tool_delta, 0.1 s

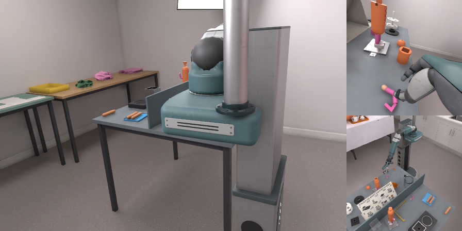R 354 470 1416, -26 91 32, 79 0 62, 15, tips 15 26 124, 15 68 126, 6 43 75. Base. Camera 536, -2 31 95, 100 7 0

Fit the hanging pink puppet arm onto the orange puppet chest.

R497501508499504504499t500500500i500500500m500500500 B500500500
